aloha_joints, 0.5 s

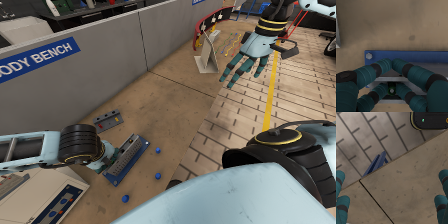R joints 34 121 -14 116 -57 98 105, 314 -420 328, 0 0 -100, 0 100 0, 112, tips 19 -66 131, 19 66 131, -19 66 131, -19 -66 131. L joints 109 39 -114 138 -99 78 38, 334 122 112, 18 11 -98, 51 -86 0, 0, tips 19 6 130, 19 -7 130, -19 -12 131, -19 12 131. Torso joints 695. Base. Camera 119 -35 568, 55 -27 -79, -45 -90 0
[1.894, 0.684, -1.996, 2.402, -1.734, 1.369, 0.668, 0.00, 0.019, 0.006, 0.130, 0.019, -0.007, 0.130, -0.019, -0.012, 0.131, -0.019, 0.012, 0.131, 0.593, 2.111, -0.252, 2.021, -0.989, 1.713, 1.835, 1.00, 0.019, -0.066, 0.131, 0.019, 0.066, 0.131, -0.019, 0.066, 0.131, -0.019, -0.066, 0.131, 0.695, 0.000, 0.000, 0.000]

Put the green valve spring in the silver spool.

[1.894, 0.684, -1.995, 2.403, -1.734, 1.369, 0.668, 0.22, 0.019, 0.019, 0.131, 0.019, -0.021, 0.131, -0.019, -0.020, 0.131, -0.019, 0.021, 0.131, 0.593, 2.111, -0.252, 2.022, -0.989, 1.713, 1.835, 1.00, 0.019, -0.066, 0.131, 0.019, 0.066, 0.131, -0.019, 0.066, 0.131, -0.019, -0.066, 0.131, 0.695, 0.000, 0.000, 0.000]
